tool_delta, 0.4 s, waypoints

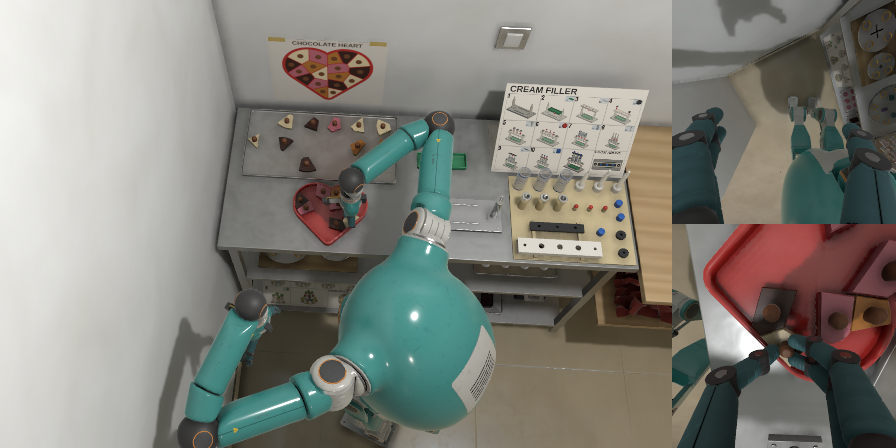R 46 1825 914, 1 100 2, -9 -1 100, 8, tips 0 -13 145, 12 13 147, -12 12 147. L -187 1638 487, 0 100 0, 50 0 86, 126, tips 0 75 145, 12 -74 147, -12 -74 147. Base. Camera 2661, 0 90 44, 100 0 0

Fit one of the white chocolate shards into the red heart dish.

R499501487500500500516t500491500i500509500m500510500 L500500500 B500500500
